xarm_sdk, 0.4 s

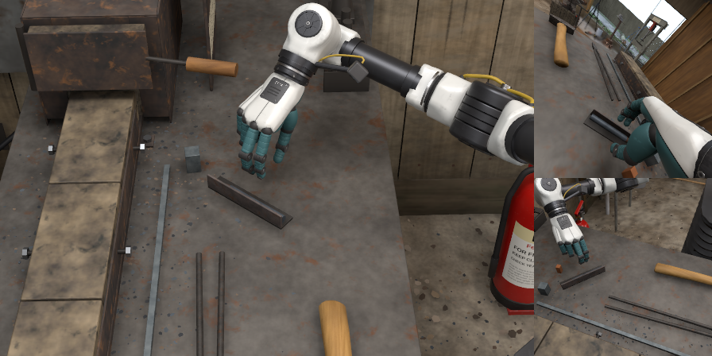R 491 -512 74, 13 16 -98, 62 76 21, 40, tips 15 20 125, 24 75 125, 6 74 126, -10 41 66, -21 39 59. Camera 484 537 1048, 1 -72 -69, -100 1 -2
arm.set_servo_cartesian([491.4, -511.9, 74.5, 168.0, -0.3, 141.0])
arm.set_gripper_position(353)
arm.move_thumb(15.2, 19.7, 124.6)
arm.move_index(24.3, 74.7, 125.5)
arm.move_middle(6.0, 74.4, 125.7)
arm.move_ring(-10.3, 40.8, 65.7)
arm.move_little(-21.4, 38.9, 59.1)

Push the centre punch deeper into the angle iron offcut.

arm.set_servo_cartesian([492.0, -512.6, 128.7, 168.0, -0.3, 141.0])
arm.set_gripper_position(847)
arm.move_thumb(15.2, -12.5, 123.0)
arm.move_index(23.3, 105.8, 124.5)
arm.move_middle(6.0, 105.4, 125.7)
arm.move_ring(-10.3, 40.7, 65.3)
arm.move_little(-21.2, 39.0, 59.3)
